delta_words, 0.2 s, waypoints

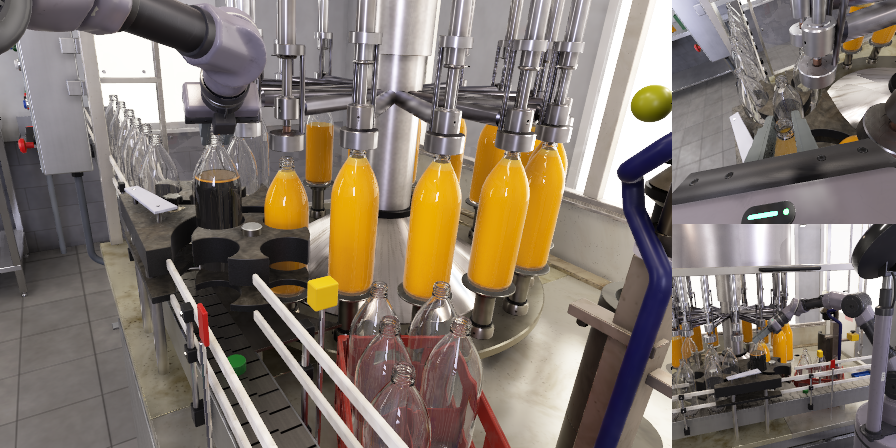R -208 176 825, -29 60 75, 93 0 36, 25. Camera 636, 2 38 93, 100 -4 0

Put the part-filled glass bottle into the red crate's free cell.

R up 50 near 1 tipaway 1 close 25
